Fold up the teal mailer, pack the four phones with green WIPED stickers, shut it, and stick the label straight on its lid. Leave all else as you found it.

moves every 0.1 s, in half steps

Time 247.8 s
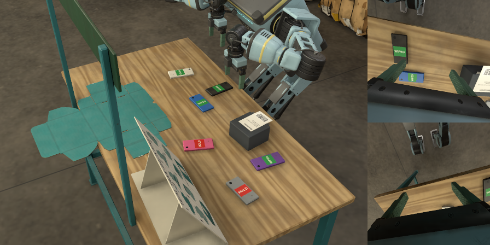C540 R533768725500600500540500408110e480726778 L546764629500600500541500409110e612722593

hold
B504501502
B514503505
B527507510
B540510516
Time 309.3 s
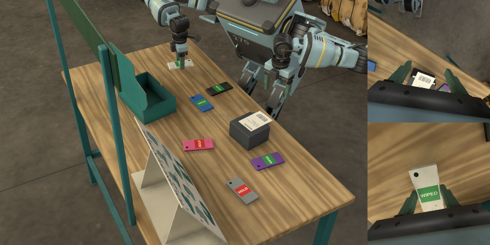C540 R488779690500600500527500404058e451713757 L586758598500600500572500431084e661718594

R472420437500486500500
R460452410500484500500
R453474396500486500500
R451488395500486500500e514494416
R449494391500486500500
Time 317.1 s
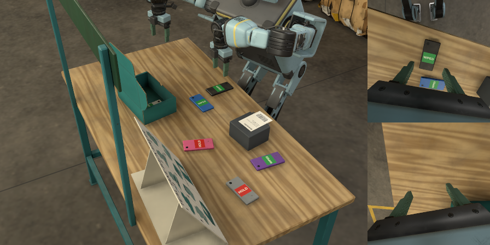C540 R464758716500600500572500430085e458719791 L533771656500600500549500413079e583702600

L500570500
L500570500e481532501
L500566500
L500558500
L500548500
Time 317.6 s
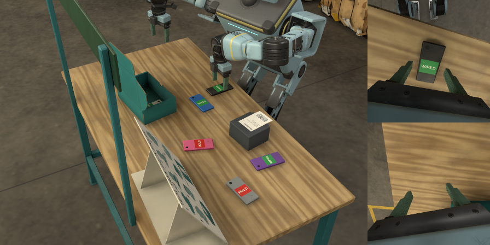C540 R464758716500600500572500430085e458719791 L533789656500600500548500412079e579712599

L500536500
L500524500500500500471
L500512500
hold
hold
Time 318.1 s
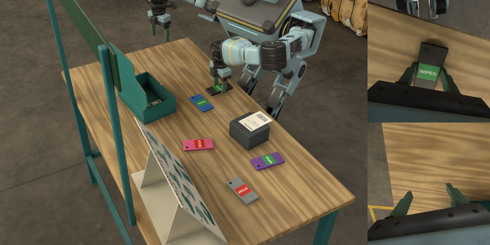C540 R464758716500600500572500430085e458719791 L533794656500600500548500412057e578715599

hold
hold
hold
L502502499500500500490
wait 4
L500466500
L500428500e515454504
L500410500
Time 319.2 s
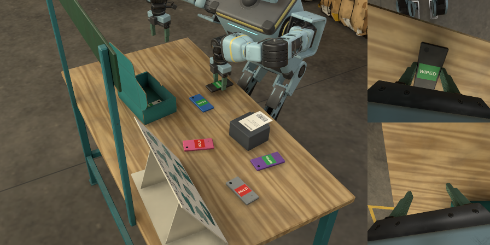C540 R464758716500600500572500430085e458719791 L533787656500600500548500412057e580710599

L502412499
L500412500
L500418500
L500450500
L500482500
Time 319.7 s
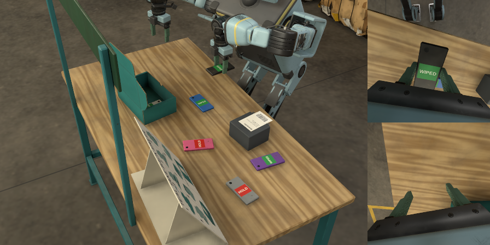C540 R464758716500600500572500430085e458719791 L533766656500600500548500412057e585700600

hold
hold
B504499495
B514496481
B528491463
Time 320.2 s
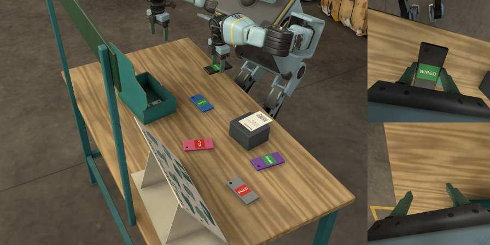C540 R461758719499600500569500428085e458719793 L528765656499600500545500410057e580700599

B539487449
B543486444
B540487448
B531490459
B517494476
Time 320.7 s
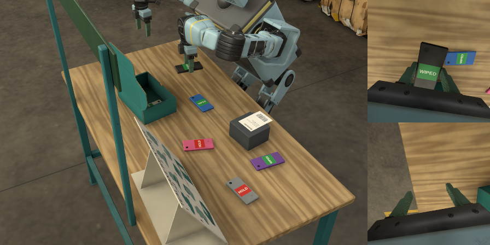C540 R442759734500600500555500416085e453719808 L496766660500600500528500404057e537700594

hold
hold
hold
hold
hold
